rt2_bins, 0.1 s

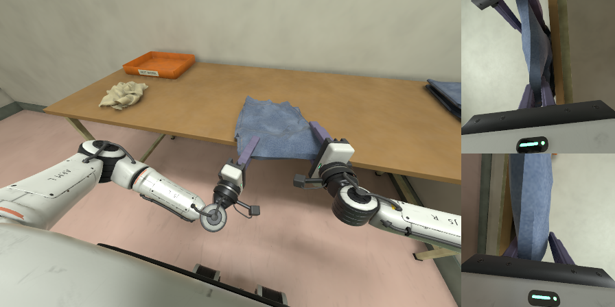R 582 -130 856, 97 19 -14, 14 3 99, 58. L 514 38 841, 96 -23 17, 16 -5 -99, 14. Base. Head 15 48. Camera 146 20 1184, 65 17 -74, 26 -97 0

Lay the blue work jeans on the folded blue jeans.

0 128 128 128 128 128 128 171 128 128 128 128 128 128 241 128 128 128 128 128
